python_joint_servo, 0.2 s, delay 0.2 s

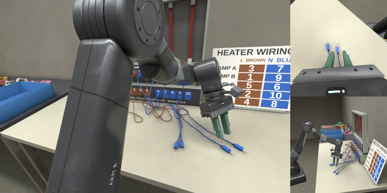R joints 32 42 71 -22 81 124, 432 -400 73, -37 -21 -91, -50 87 1, 27. Torso joints 322. Base. Camera 45 -176 430, 89 8 -45, 5 -99 -9
arm.servo_j([0.556, 0.725, 1.236, -0.384, 1.414, 2.167])
arm.gripper.move(0.027)
torso.move(0.322)
base.move(0.000, 0.000, 0.000)

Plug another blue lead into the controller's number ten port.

arm.servo_j([0.563, 0.738, 1.287, -0.405, 1.330, 2.145])
